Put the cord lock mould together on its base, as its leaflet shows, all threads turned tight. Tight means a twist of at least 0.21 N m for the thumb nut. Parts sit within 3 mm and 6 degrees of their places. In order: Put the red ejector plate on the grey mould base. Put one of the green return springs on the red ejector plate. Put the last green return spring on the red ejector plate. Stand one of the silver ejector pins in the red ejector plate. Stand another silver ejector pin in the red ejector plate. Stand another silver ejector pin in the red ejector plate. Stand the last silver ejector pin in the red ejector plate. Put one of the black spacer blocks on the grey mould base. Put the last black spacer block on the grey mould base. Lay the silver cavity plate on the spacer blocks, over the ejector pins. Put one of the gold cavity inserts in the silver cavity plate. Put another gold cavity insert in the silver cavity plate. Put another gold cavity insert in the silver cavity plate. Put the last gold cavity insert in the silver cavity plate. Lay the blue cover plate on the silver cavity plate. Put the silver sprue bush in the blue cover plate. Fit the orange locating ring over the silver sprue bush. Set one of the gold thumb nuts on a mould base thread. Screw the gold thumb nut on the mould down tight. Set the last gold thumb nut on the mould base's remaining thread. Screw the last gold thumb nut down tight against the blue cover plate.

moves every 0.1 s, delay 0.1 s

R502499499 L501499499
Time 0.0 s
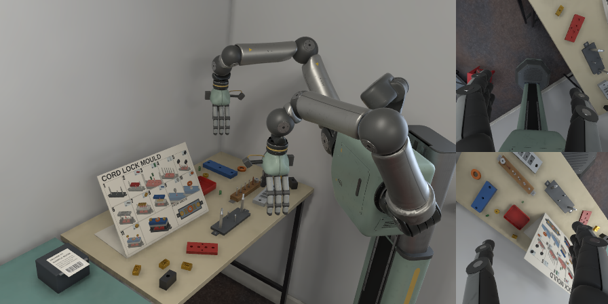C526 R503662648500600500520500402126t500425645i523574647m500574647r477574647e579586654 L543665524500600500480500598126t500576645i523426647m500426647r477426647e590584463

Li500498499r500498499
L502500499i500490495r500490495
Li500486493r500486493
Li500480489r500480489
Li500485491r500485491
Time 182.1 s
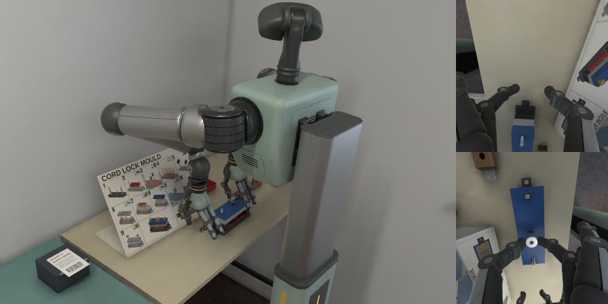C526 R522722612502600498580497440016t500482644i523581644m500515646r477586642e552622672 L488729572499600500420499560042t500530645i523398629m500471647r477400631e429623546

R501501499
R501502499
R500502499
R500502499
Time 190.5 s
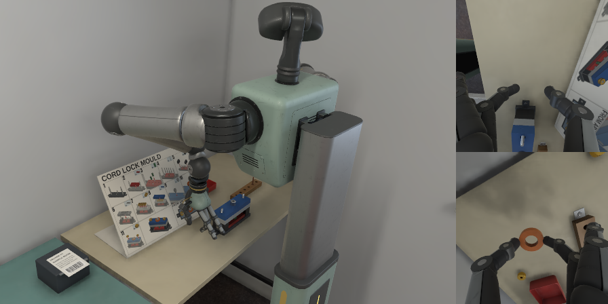C526 R535733711499600500555501417038t500470645i523592638m500526647r477589640e588616679 L488729572499600500420499560042t500530645i523398629m500471647r477400631e429623546

R494485437r500497501
R494486437
R494486437r500497501e497497500
R494485437e492496501
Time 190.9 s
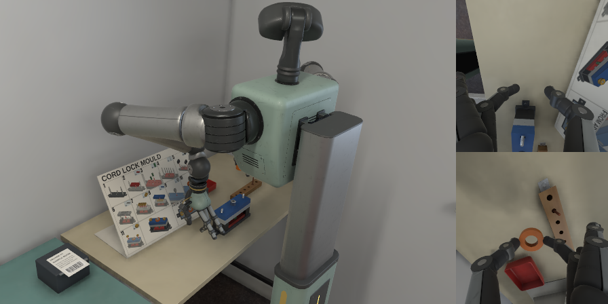C526 R531726681499600501555501417038t500470645i523592638m500526647r477584642e594614679 L488729572499600500420499560042t500530645i523398629m500471647r477400631e429622546

R494485438e486498501
R495486438e480499501
R494485438
R494486437
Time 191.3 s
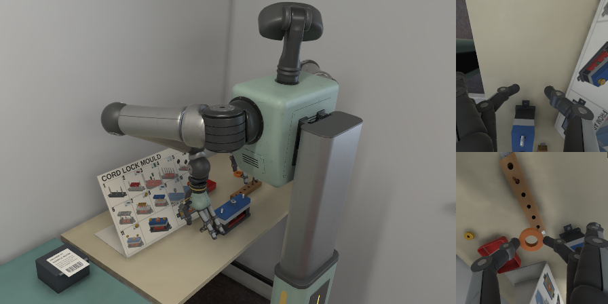C526 R528720658499600500555501417038t500470645i523592638m500526647r477583642e589613680 L488729572499600500420499560042t500530645i523398629m500471647r477400631e429623546

R494486437
R494486437
R494487442e447500490
R495491448e443489486
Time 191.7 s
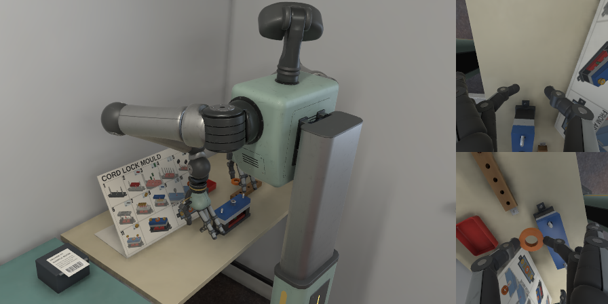C526 R525714631499600500555501417038t500470645i523592638m500526647r477583642e572614679 L488729572499600500420499560042t500530645i523398629m500471647r477400631e429623546

R496503459e452497484
R498516471e468512486
R500520484
R501515496
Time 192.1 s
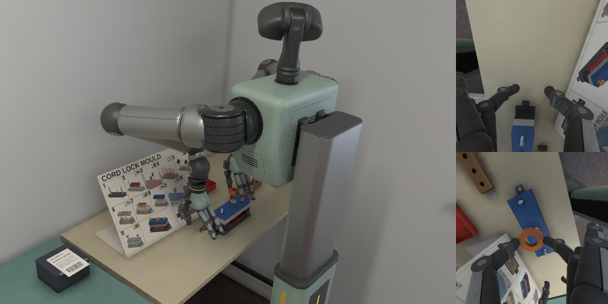C526 R522716612499600500555500417038t500470645i523592638m500526647r477583642e550615673 L488729571499600500420499560042t500530645i523398629m500471647r477400631e429623546

R502510499
R501506500
hold
hold
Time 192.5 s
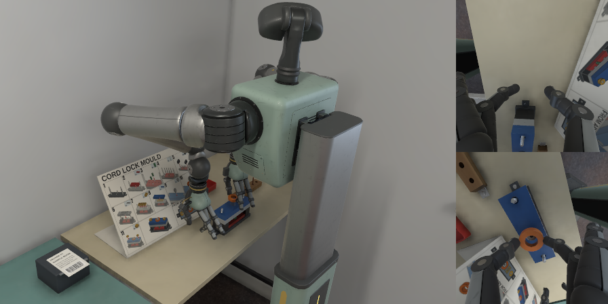C526 R522721611499600500555500417038t500470645i523592638m500526647r477583642e550619672 L488729572499600500420499560042t500530645i523398629m500471647r477400631e429623546

hold
hold
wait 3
R501500499
R501500500500501500500
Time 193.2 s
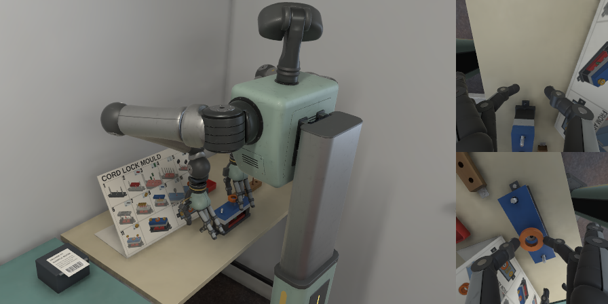C526 R522721611499600500555500417038t500470645i523592638m500526647r477583642e550619672 L488729572499600500420499560042t500530645i523398629m500471647r477400631e429623546

hold
hold
hold
R500500499
R500501498501500501500
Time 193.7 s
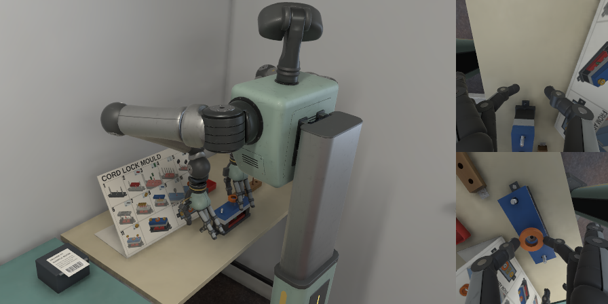C526 R522721612499600499554500416038t500470645i523592638m500526647r477583642e550619672 L488729572499600500420499560042t500530645i523398629m500471647r477400631e429623546

R501502498502500502500
R501502499
R501502499
R501502500
